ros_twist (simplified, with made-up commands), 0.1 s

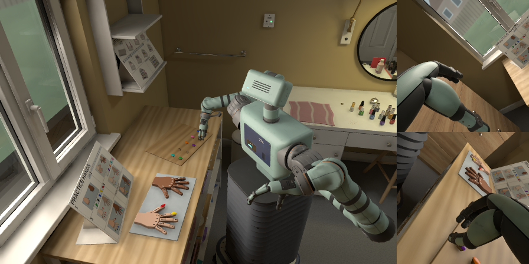R 105 -485 864, 3 3 -100, 79 61 4, 20, tips 13 23 105, 17 56 105, 3 55 105. L 354 363 1250, 38 -18 -91, -82 38 -42, 81, tips 13 10 103, 18 -89 104, 3 -90 105. Base. Camera 783 802 1930, -37 -73 -58, -88 47 -3

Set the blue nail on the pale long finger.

right_twist: {linear: {x: -0.082, y: -0.217, z: -0.020}, angular: {x: 0.01, y: -0.01, z: -0.24}}
right_gripper: {position: 0.020}
right_thumb: {thumb_x: 0.000, thumb_y: 0.000, thumb_z: 0.000}
right_index: {index_x: 0.000, index_y: 0.000, index_z: 0.000}
right_middle: {middle_x: 0.000, middle_y: 0.000, middle_z: 0.000}
left_twist: {linear: {x: 0.000, y: 0.000, z: 0.000}, angular: {x: 0.00, y: 0.00, z: 0.00}}
left_gripper: {position: 0.081}
left_thumb: {thumb_x: 0.000, thumb_y: 0.000, thumb_z: 0.000}
left_index: {index_x: 0.000, index_y: 0.000, index_z: 0.000}
left_middle: {middle_x: 0.000, middle_y: 0.000, middle_z: 0.000}
cmd_vel: {linear: {x: 0.000, y: 0.000}, angular: {z: 0.00}}
